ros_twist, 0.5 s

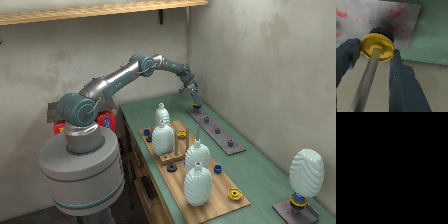R 782 361 86, 39 -8 -92, 21 98 0, 56. Base. Camera 66 -1010 867, 30 82 -49, 93 -37 -5

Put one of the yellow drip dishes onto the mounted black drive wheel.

twist: {linear: {x: 0.000, y: 0.000, z: 0.002}, angular: {x: 0.00, y: 0.00, z: 0.00}}
gripper: {position: 0.070}
cmd_vel: {linear: {x: 0.000, y: 0.000}, angular: {z: 0.000}}
